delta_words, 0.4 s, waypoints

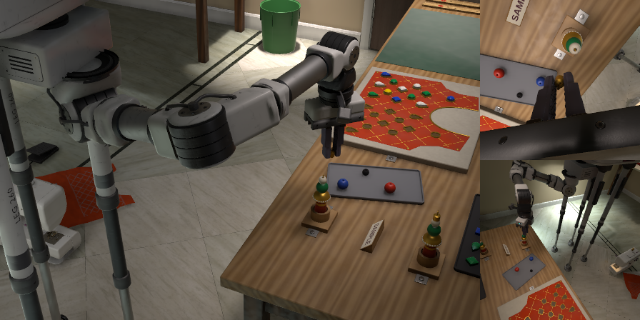R 187 745 1128, 2 100 0, -95 2 -30, 12. Camera 907, 0 56 83, 100 0 0

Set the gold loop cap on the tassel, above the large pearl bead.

R left 16 down 3 near 39 tipaway 0 close 12
